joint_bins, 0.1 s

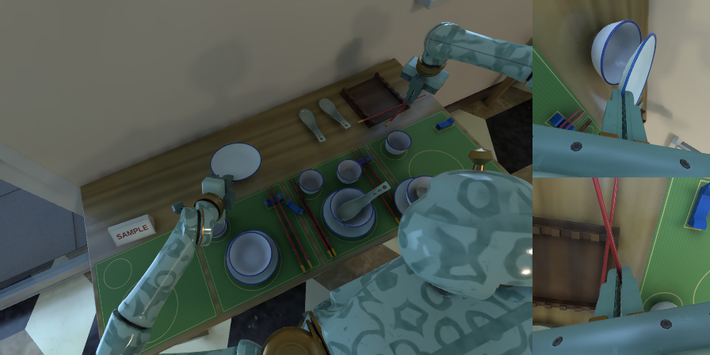R joints 132 55 -117 83 132 -98 121, 610 -394 83, 3 -1 -100, -92 -39 -2, 5. L joints 98 76 -80 130 -128 48 106, 573 228 124, 66 -46 -60, 49 -34 80, 2. Torso joints 136. Base. Camera 212 209 784, 44 -10 -89, -40 -91 -9

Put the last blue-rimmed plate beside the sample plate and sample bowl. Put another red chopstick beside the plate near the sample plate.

130 134 129 133 129 124 120 0 129 118 129 130 132 132 124 0 128 128 128 128
